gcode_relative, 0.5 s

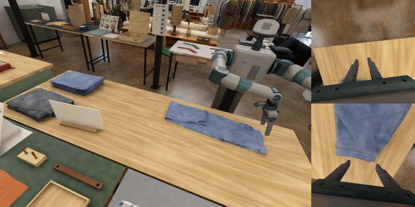R 530 149 915, 5 26 -97, -100 0 -5, 100. L 695 362 961, -11 0 -99, 99 1 -11, 35. Base. Camera 1460 -389 1617, -77 -21 -61, -32 95 8

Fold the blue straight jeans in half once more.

T1 G91 G1 X-0.2 Y-0.8 Z0.3
T2 G91 G1 X0.0 Y-0.5 Z0.2
M100 (base) 6.8 50.3 0.5
